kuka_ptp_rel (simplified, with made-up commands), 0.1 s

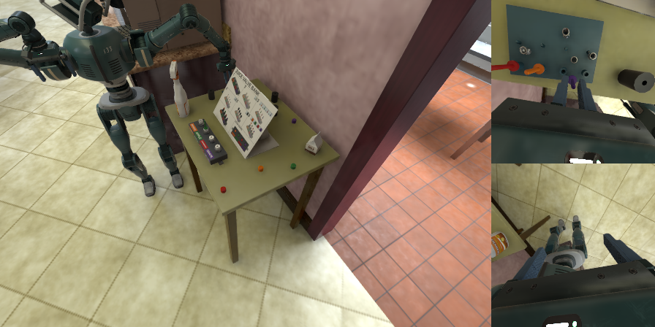R joints 133 43 -85 118 -45 103 -98, 279 -139 360, -1 0 -100, 0 -100 0, 110. L joints 147 49 95 97 64 50 51, 98 668 67, 25 4 -97, 13 -99 -1, 19. Torso joints 494. Base. Camera 1412 316 907, -59 21 -78, 33 94 1

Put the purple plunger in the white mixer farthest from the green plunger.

L: PTP_REL {A1 0.01, A2 -0.01, A3 -0.04, A4 -0.01, A5 -0.03, A6 0.05, A7 0.04}
L: GRIP(7.2)
